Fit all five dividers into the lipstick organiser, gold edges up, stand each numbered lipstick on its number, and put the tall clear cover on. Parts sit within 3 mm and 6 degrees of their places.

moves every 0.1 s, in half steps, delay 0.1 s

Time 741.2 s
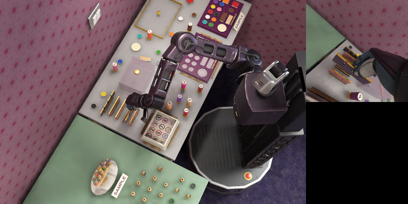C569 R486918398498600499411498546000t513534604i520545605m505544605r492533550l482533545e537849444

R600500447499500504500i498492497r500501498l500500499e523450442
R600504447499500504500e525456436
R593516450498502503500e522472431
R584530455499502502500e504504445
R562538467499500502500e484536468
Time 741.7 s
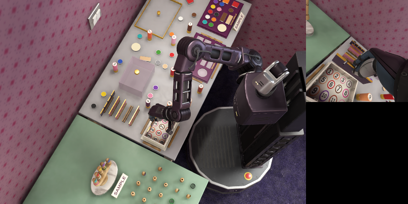C569 R511919386493600498412494547000t513534604i521544605m505544605r492534548l482534544e542838430

R536540482e475550486
R512532494e481536498
R504520498
R502508497
R504504498
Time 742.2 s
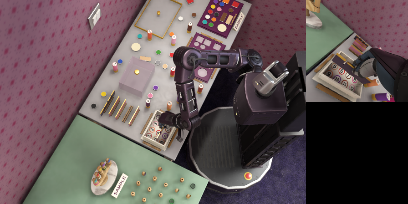C569 R519928381492600498412494547000t513534604i521544605m505544605r492534548l482534544e539846425

hold
hold
R500500500
hold
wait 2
R503504502500498503500
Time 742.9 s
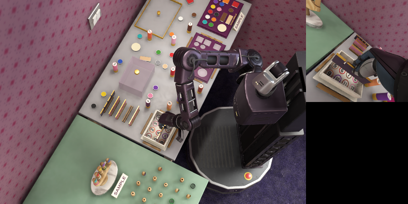C569 R519928381492600498412494547000t513534604i521544605m505544605r492534548l482534544e539846425

R504508505499496504500
R502514504499496504500
R502514501
R502510501
R503506502
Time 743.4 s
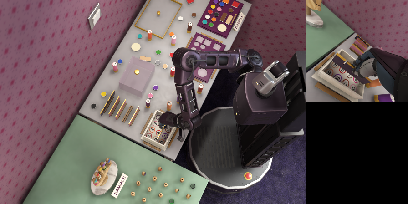C569 R520931382490599497411492545000t513534604i521544605m505544605r492534548l482534544e538847425

R503506502504500498500
R501508498508500496500
R499510494508500496500
R499512494507500498500i497492496r499501499l500501499
R500508497
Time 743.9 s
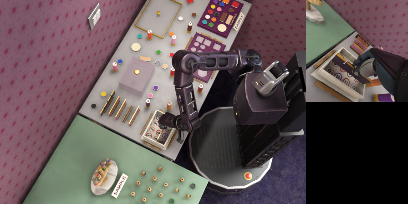C569 R520933382492600501411492544000t513534604i521544605m505544605r492534548l482534543e538849423

hold
hold
R501510498
R501520498
R500526500
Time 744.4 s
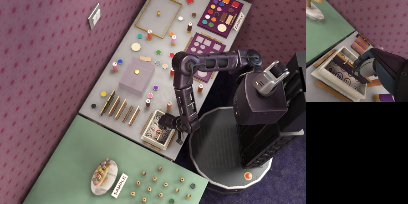C569 R519936382492600502411492544000t512534604i519544605m505544605r491535547l482535543e537850422

R500524500
R501518498
R503510500t502510497i499494498m500495498r500501500
Rt501504499i500498499m500498499
Rt500499500i500501500m500501500r500499500
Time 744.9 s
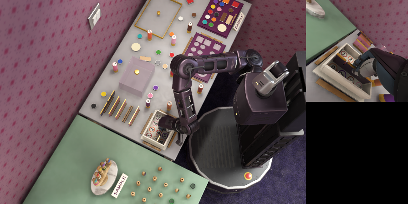C569 R519940382492600502411492544000t512533604i520544605m505544605r491535547l482535543e536854421

R501500498t500497500i500503500m500503500r500499500
Rt500495500i500505500m500505500
Rt500493500i500507500m500507500r500500503l500499503
Rt500496500i500505500r500499503
Rr500499506l500499505
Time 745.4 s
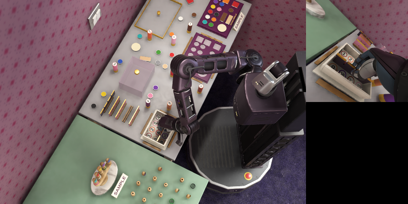C569 R519940382492600502411492544011t512527604i520551605m505551605r491534548l482534544e536854421

R500484500
R496458502
R476444512t500498500i500502500m500501500r500500502l500500501
R443452532500500497500l500500501e513452540
R414468545e507466550
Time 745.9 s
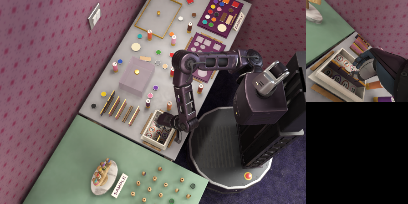C569 R516932383492600502411492544015t512526604i520553605m505553605r492533554l482534548e537850424

R400484553498502496500r500501501e494498561
R398494553l501500501e487520560
R396500555500500497500e488528553
R398498553e486538549
R399498554498500499500l500499501e483552550
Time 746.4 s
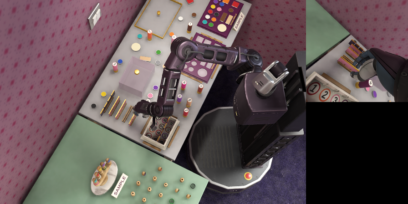C569 R490929397496600502411496545017t512525604i520554605m505554605r492534555l482534550e536849437

R399500554498502499500e485552536
R398500556500502497500e488550519
R399500552e488556506
R400502550498500499500e486562492
R419510542498500499500
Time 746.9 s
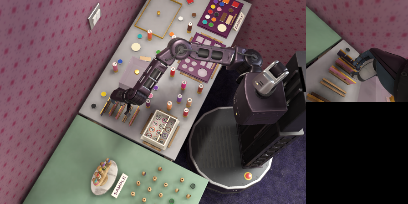C569 R464929411499600501411499545017t512525604i520554605m505554605r492534555l482533550e533862445

R448520526
R474522511
R489516502
R496506499
R498502499
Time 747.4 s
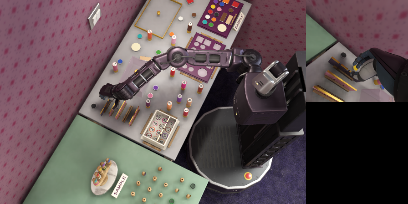C569 R453934416500600500411500545017t512525604i520554605m505554605r492534555l482533550e531872441

hold
R501500498
hold
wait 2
R499514494
R497528490
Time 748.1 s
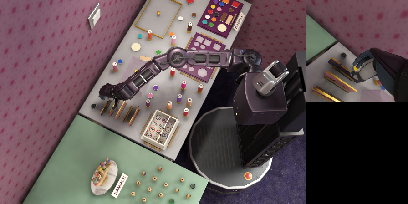C569 R453934416500600500411500545017t512525604i520554605m505554605r492534555l482533550e531873440

R499536492
R501532496t500504500i500496500m500495500
R501522498
R501510498t500504500i500496500m500495500
Rt500504500i500496500m500495500
